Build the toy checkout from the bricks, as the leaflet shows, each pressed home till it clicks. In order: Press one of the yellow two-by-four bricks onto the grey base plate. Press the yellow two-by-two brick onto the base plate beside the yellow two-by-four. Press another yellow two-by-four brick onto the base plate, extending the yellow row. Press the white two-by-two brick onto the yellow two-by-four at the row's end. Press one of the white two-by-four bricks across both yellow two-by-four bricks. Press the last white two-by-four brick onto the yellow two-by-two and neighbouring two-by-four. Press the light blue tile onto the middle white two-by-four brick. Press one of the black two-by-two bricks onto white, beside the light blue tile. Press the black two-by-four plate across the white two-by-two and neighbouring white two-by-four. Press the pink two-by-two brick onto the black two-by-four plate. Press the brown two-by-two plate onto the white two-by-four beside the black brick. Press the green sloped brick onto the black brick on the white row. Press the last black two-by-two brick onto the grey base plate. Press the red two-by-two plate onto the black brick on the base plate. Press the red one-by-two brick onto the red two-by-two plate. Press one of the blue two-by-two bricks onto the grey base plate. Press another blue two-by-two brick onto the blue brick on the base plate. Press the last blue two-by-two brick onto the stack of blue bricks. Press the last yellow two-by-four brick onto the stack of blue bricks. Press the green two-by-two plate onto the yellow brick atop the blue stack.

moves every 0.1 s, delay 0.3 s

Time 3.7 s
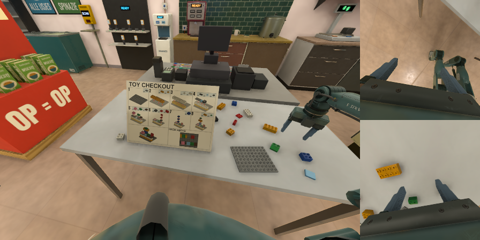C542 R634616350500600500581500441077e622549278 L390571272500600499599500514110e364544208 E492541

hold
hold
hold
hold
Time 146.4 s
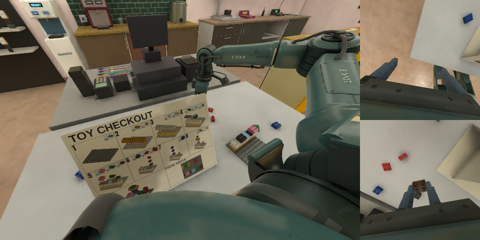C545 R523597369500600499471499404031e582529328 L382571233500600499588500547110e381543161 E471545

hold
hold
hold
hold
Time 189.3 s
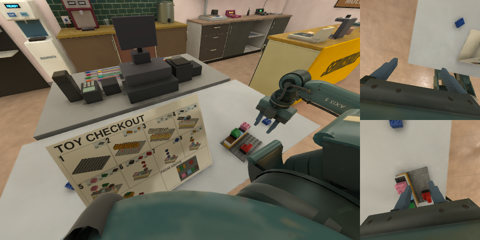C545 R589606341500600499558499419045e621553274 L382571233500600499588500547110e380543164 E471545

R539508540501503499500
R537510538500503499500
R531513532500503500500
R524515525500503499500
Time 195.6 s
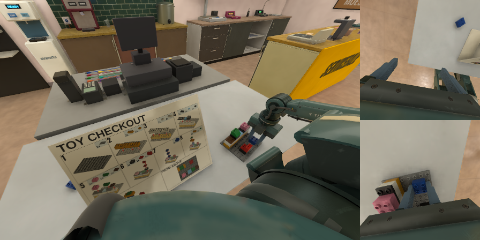C545 R586626338500600499562499422031e621548278 L382572233500600500588500547110e380543164 E471545

R500501501
hold
hold
R500498499e500503498
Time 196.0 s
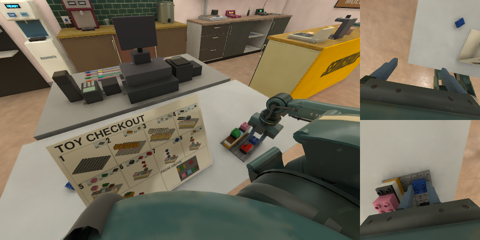C545 R586626337500600498562499422036e621548276 L382571233500600499588500547110e380543164 E471545

R500490500e501503495
R500480500e501504493
R500469500
R500464501500501500500
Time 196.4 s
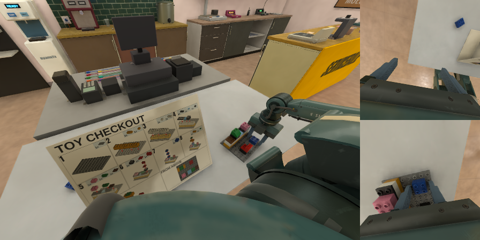C545 R586625336500600498562499422045e621548276 L382571233500600499588500547110e380543164 E471545

R503466508500505500500
R507473517500510500500
R511486528500515500500
R514498535500518500500
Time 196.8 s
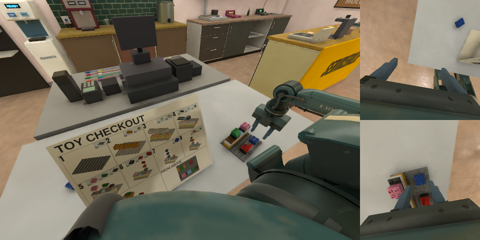C545 R586612337500600499561499421045e622549273 L382571233500600499588500547110e380543164 E471545

R515505538500519500500
R515507538500519500500
R515508538500519500500
R515509538501519500500
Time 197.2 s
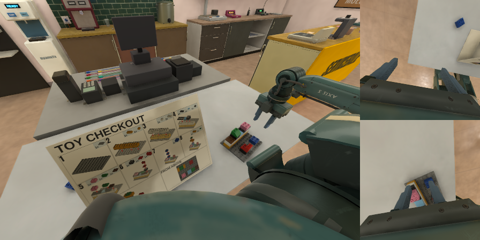C545 R591608349500600498542499409045e620547280 L382571233500600499588500547110e380543164 E471545

R515509537501518500500
R515509537501518500500
R515509538500519500500
R515509538500519500500
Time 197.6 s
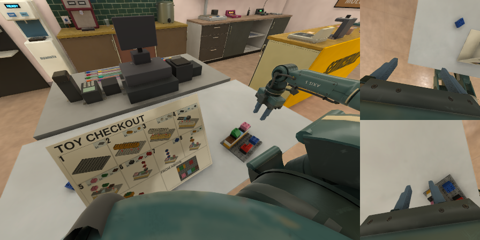C545 R598611365499600499516499401045e616545293 L382571233500600499588500547110e380543164 E471545

R515509537501519500500
R514509535501519500500e469499537
R511507528500519499500
R508505520500517499500
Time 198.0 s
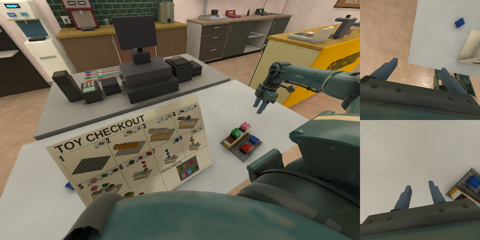C545 R604615381499600498488498401045e608543307 L382571233500600499588500547110e380543164 E471545

R505504510500511500500
hold
hold
hold
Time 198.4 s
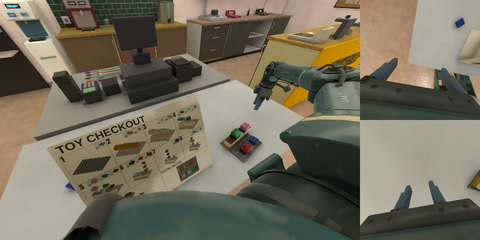C545 R609618391499600499464498407045e595544320 L382572233500600499588500547110e380543163 E471545

hold
hold
R500500499
hold
hold
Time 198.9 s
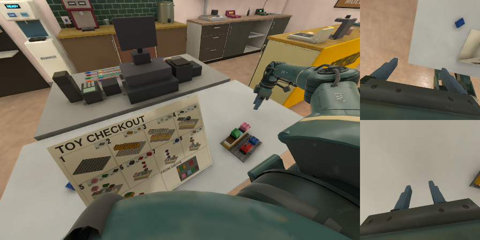C545 R609618392499600499462499407045e594545321 L382572233500600499588500547110e380543163 E471545

hold
B499498504
B495494516
B490487533
B485480549
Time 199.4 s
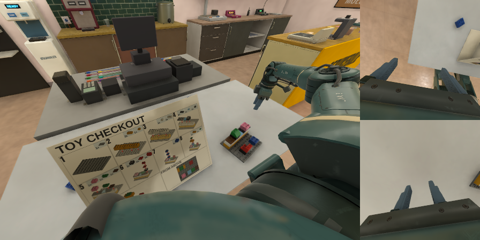C545 R609618392499600499462499407045e594545321 L382572233500600499588500547110e380543163 E471545

B482475561
B480472568
B480472570
B481474566
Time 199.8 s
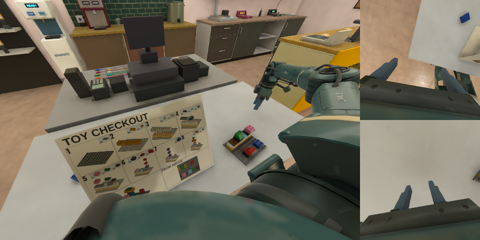C545 R609618392499600499462499407045e594545321 L382572233500600499588500547110e380543163 E471545

B484478556
B488483542
B493490525
B497496512
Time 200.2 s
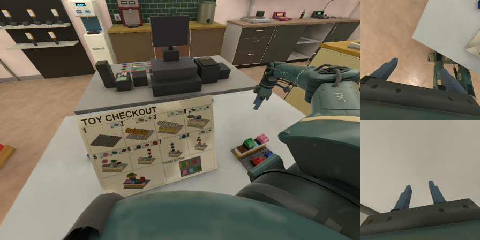C545 R609618392499600499462498407045e594545321 L382572233500600499588500547110e380543163 E471545

B496497513
B490492528
B484486546
B480481560
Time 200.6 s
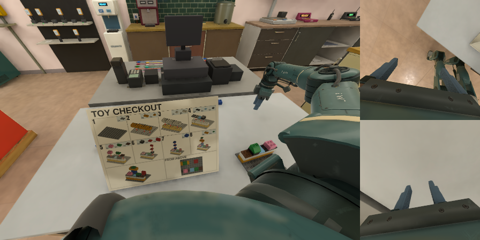C545 R609618392499600499462498407045e594545321 L382572233500600499588500547110e380543163 E471545

B477479567
B476478570
B477480567
B481482559
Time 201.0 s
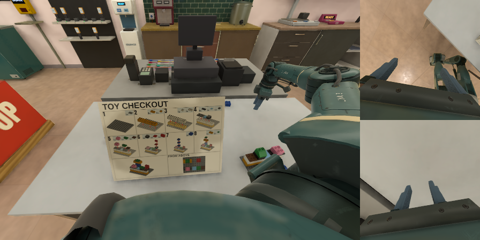C545 R609618392499600499462499407045e594545321 L382572233500600499588500547110e380543163 E471545

B485486546
B490491531
B495496514
R500500500
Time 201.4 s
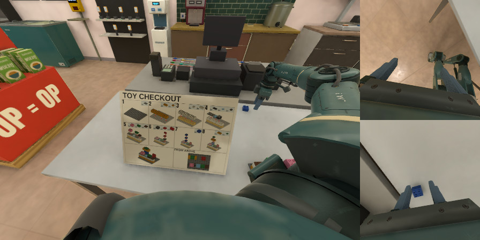C545 R609618392499600499462498407045e594545321 L382572233500600499588500547110e380543164 E471545

hold
hold
hold
hold
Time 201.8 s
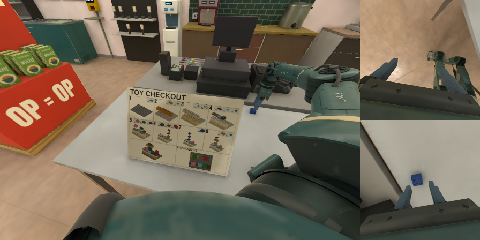C545 R609618392499600499462499407045e594545321 L382572233500600499588500547110e380543163 E471545

R502506502
R503513504500501499500
R502520504
R501522503
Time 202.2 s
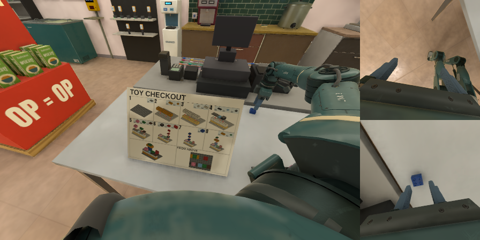C545 R609619392499600499462499407045e594545321 L382572233500600499588500547110e380543163 E471545

R501518501
R500512500
hold
hold
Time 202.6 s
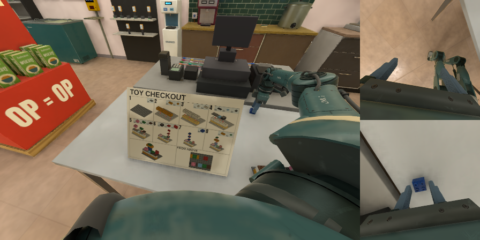C545 R610627393500600499461499408045e589550324 L382572233500600499588500547110e380543163 E471545

R500500500
R500500500500500500460
R500500500500500500460
R500500500500500500460
R500500500500500500465
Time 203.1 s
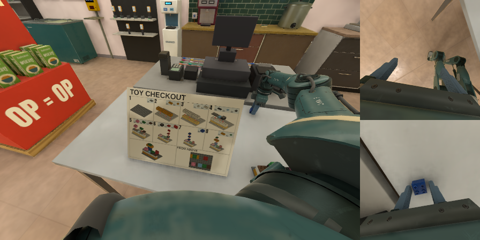C545 R610629393500600499461499408045e588552325 L382572233500600499588500547110e380543163 E471545

hold
hold
hold
hold
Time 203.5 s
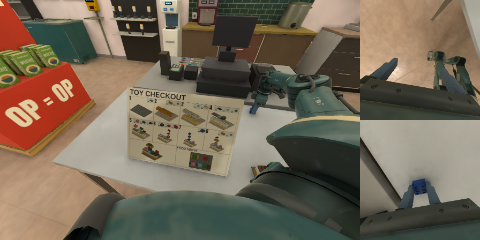C545 R610629393500600499461499408031e588552325 L382572233500600499588500547110e380543163 E471545

hold
hold
R500500501
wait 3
R500491500
R499480499500501500500
R494470494500503500500
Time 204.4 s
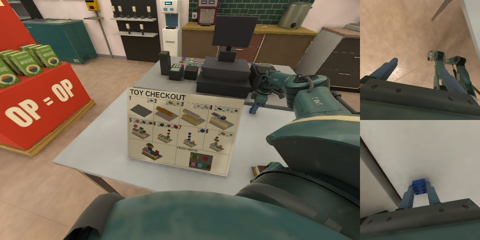C545 R610629393500600499462499408031e587552326 L382572233500600499588500547110e380543163 E471545

R488467488499505500500
R479476480499508500500
R472489475500510500500
R475498478500511500500
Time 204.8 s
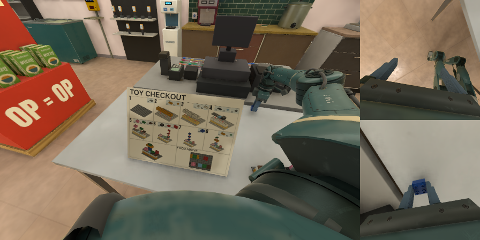C545 R609622392500600499460499408031e593547322 L382572233500600499588500547110e380543163 E471545

R482500485500511500500
R490501492499507500500
hold
hold
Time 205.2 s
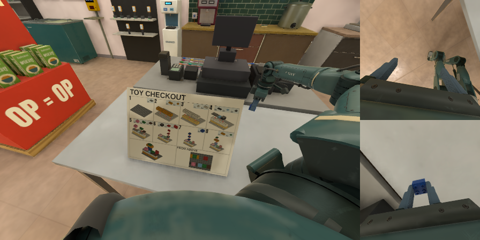C545 R599615384500600499448500415031e604542312 L382572233500600499588500547110e380543164 E471545

hold
B500501497
B499503488
B497506473
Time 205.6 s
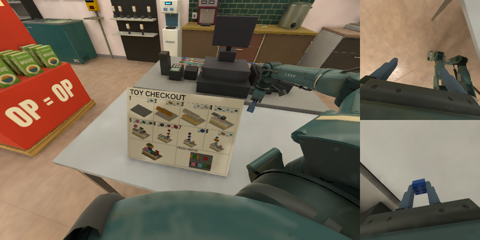C545 R597615381500600499443499418031e605542310 L382572233500600499588500547110e380543163 E471545

B495509458
B494511446
B494513436
B493515429
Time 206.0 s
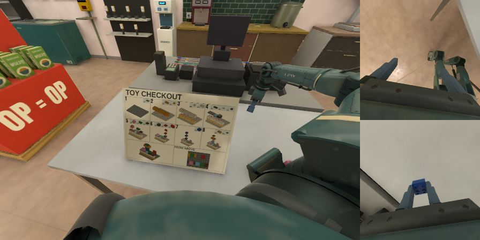C545 R597615381500600498443499418031e604542312 L382572233500600499588500547110e381543162 E471545

B492517425
B492517425
B493516427
B494514434
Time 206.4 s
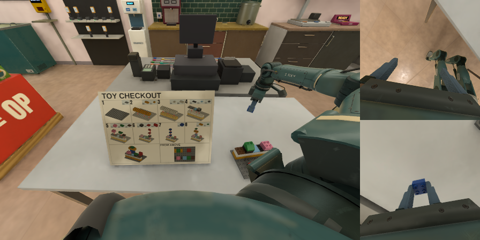C545 R597615381500600498443499418031e603542314 L382572233500600499588500547110e382543161 E471545

B495512443
B495509455
B496506468
B498503483
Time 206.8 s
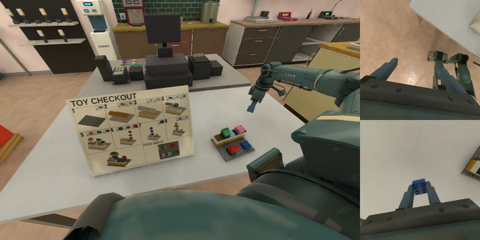C545 R597615381500600499443499418031e604542313 L382572233500600499588500547110e382543161 E471545

hold
hold
hold
hold
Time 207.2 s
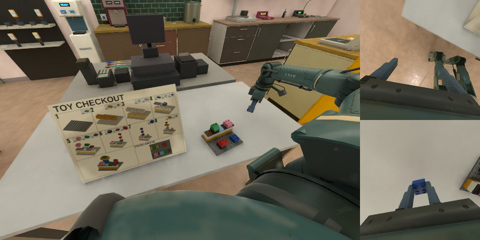C545 R597615382500600499443499418031e605542310 L382572233500600499588500547110e380543163 E471545

hold
R494498492500505500500
R487497483500510500500
R478494471500512500500
R471493462500512500500
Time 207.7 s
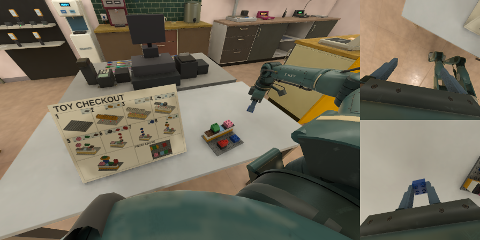C545 R597615382500600499443499418031e605542310 L382572233500600499588500547110e380543163 E471545

R466492457500511500500
R465492455499511500500
R465494454499512501500
R466497454499512501500
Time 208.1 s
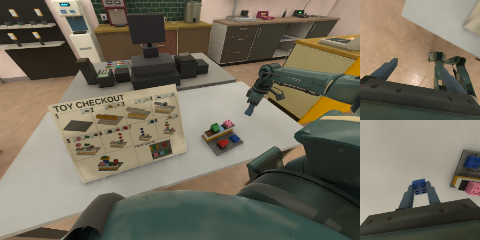C545 R588613371501600499431500428031e611543302 L382572233500600499588500547110e380543163 E471545

R469503459499512500500
R473509465499512500500e503504491
R481517476499511500500
R489521487500509501500
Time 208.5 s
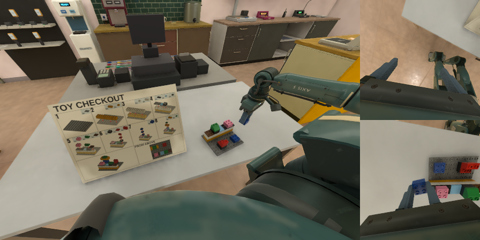C545 R573610352500600499420500440031e616544292 L382572233500600499588500547110e380543163 E471545

R496520495
R499514498500502500500
R500507500
hold
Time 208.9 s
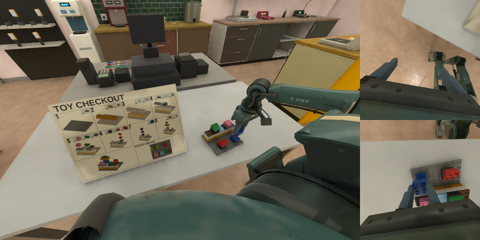C545 R565616341500600499411500454031e617545291 L382572233500600499588500547110e380543163 E471545

hold
hold
hold
hold
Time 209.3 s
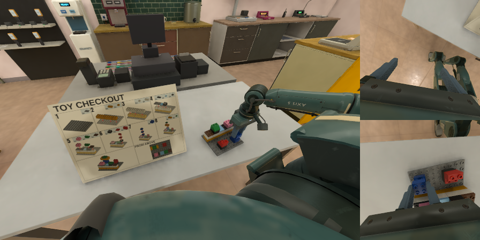C545 R565620341500600499411499455031e616545292 L382572233500600499588500547110e380543163 E471545

hold
R500500499
R499500498
R499500498
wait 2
R500503498
R500507496
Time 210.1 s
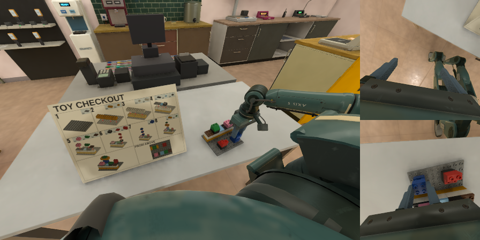C545 R565620340500600499411500455031e617545291 L382572233500600499588500547110e380543163 E471545

R500511498
R500513500
R500515500
R501517500
R501518500
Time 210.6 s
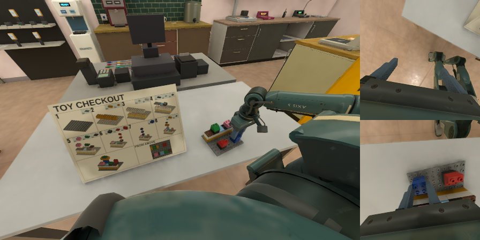C545 R565622340500600499411500455031e617545292 L382572233500600499588500547110e380543164 E471545

hold
hold
R501513500
R501508500
